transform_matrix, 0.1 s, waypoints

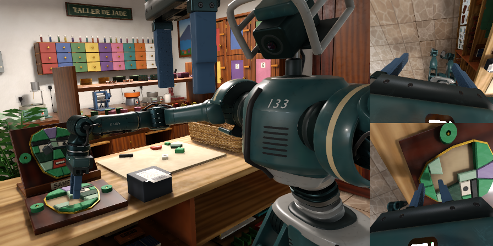R 554 -352 72, 18 3 -98, 17 -98 0, 34. L 409 253 423, 0 0 -100, 0 -100 0, 110. Base. Camera 528 572 438, -35 -92 -19, -93 36 -5
right matrix: 0.969 0.174 0.178 0.554 0.172 -0.985 0.029 -0.352 0.180 0.002 -0.984 0.072; gripper: 0.034
left matrix: 1.000 0.001 0.000 0.409 0.001 -1.000 0.000 0.253 0.000 0.000 -1.000 0.423; gripper: 0.110
base: 0.000 0.000 0.000

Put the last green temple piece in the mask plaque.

right matrix: 0.980 -0.018 0.200 0.505 -0.019 -1.000 -0.001 -0.446 0.200 -0.003 -0.980 0.085; gripper: 0.033
left matrix: 1.000 0.001 0.000 0.408 0.001 -1.000 0.000 0.252 0.000 0.000 -1.000 0.423
